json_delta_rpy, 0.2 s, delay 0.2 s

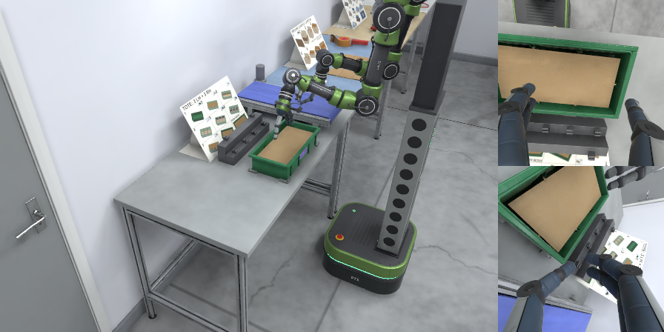R 456 133 1076, 43 62 -65, 36 54 76, 15, tips 0 -17 146, 12 15 146, -12 15 146. L 421 407 1060, 0 0 -100, 0 100 0, 126, tips 0 75 145, 12 -74 146, -12 -75 146. Base. Camera -273 1915 2032, 41 -70 -58, -87 -50 -1

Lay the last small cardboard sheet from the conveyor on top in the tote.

{"done": true}
